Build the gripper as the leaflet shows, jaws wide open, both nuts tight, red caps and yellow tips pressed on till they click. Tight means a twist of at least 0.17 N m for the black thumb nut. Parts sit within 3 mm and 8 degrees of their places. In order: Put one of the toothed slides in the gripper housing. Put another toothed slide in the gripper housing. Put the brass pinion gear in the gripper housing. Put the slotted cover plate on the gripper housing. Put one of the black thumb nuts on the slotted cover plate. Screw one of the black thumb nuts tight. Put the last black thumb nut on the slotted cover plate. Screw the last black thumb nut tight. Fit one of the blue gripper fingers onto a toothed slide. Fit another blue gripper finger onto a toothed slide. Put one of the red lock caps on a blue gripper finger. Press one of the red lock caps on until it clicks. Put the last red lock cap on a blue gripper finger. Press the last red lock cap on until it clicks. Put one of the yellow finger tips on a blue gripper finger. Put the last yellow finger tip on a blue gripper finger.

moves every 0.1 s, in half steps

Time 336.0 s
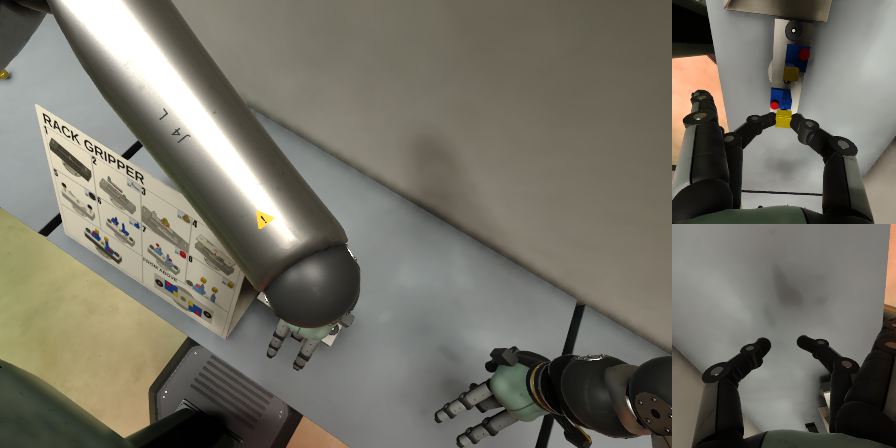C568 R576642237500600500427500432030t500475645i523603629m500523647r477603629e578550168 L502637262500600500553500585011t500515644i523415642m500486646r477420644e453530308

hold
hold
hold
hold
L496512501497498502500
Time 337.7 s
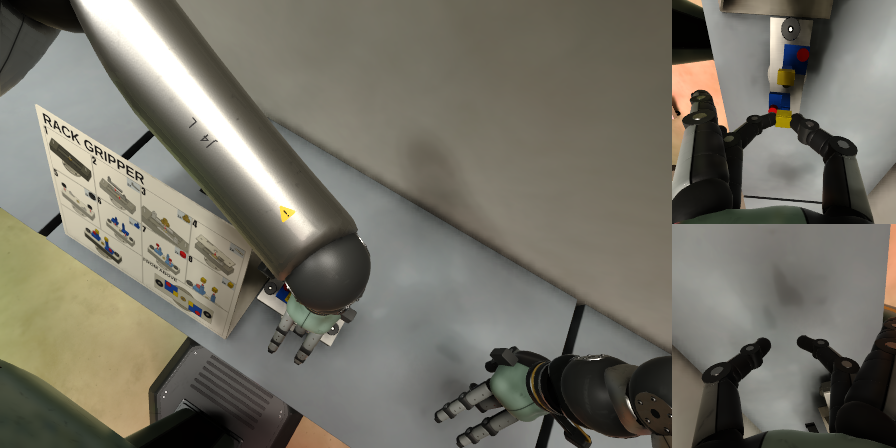C568 R576642237500600500427500432030t500475645i523603629m500523647r477603629e578550168 L502642263496600496553505584011t500515644i523414642m500486646r477422645e454535308

L497506500500500500500
L497506500
L497506500
L496508498
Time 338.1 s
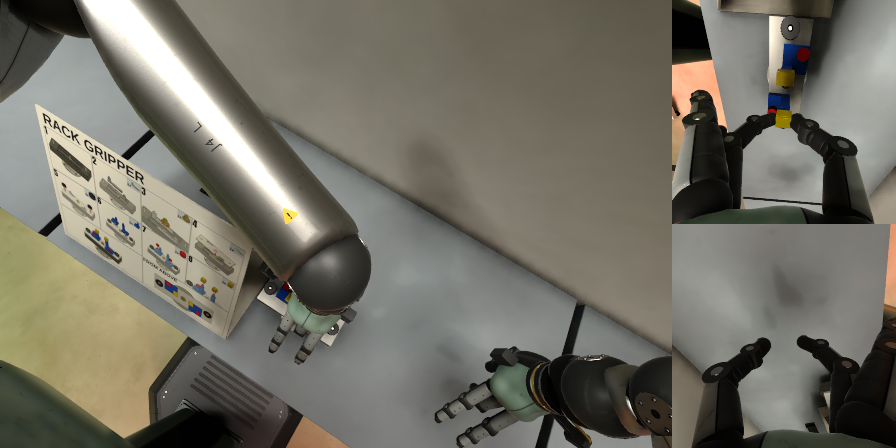C568 R576642237500600500427500432030t500475645i523603629m500523647r477603629e578550168 L502643263496600496553505584011t500515644i523414642m500486646r477422645e454536308

hold
L497498500
hold
hold
hold
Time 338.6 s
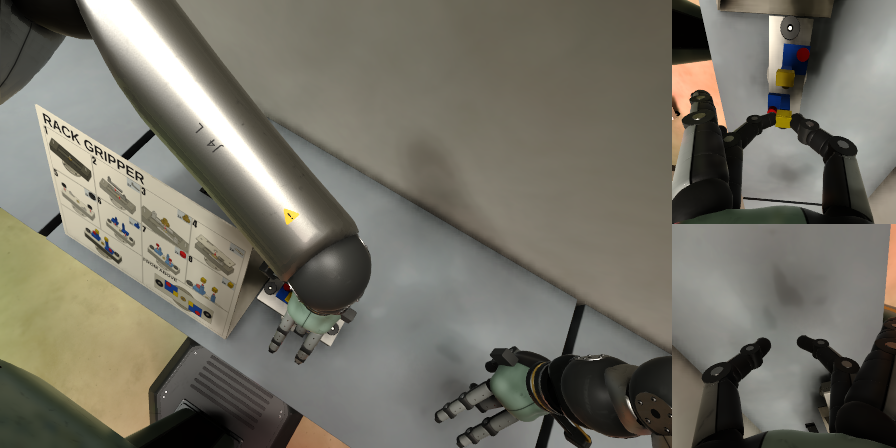C568 R576642237500600500427500432030t500475645i523603629m500523647r477603629e578550168 L502643263496600496553505584011t500515644i523414642m500486646r477422645e454536308

hold
hold
L497500500
L496506498
